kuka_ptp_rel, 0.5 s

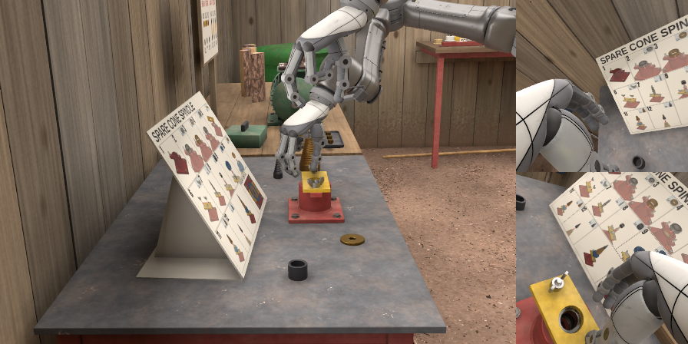R joints 93 57 -105 118 48 -41 74, 641 -91 101, 0 -1 -100, 86 51 -1, 38, tips 14 22 135, 26 76 136, 7 76 135, -11 43 71. L joints 113 66 -92 102 -98 80 -100, 621 190 308, 0 -1 -100, -94 -35 0, 54, tips 13 -16 134, 25 -86 136, 7 -86 135, -11 -44 72. Torso joints 609. Base. Camera 670 1179 474, 5 -96 -29, -100 -5 -3

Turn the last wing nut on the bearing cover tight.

R: PTP_REL {A1 -1.04, A2 6.18, A3 -0.69, A4 5.13, A5 -2.29, A6 0.41, A7 -0.68}
R: GRIP(33.0)
R: SET_thumb({thumb_x 0.6, thumb_y 1.5, thumb_z -0.8})
L: PTP_REL {A1 0.08, A2 0.16, A3 0.04, A4 0.10, A5 0.06, A6 0.04, A7 -0.05}
L: GRIP(53.7)
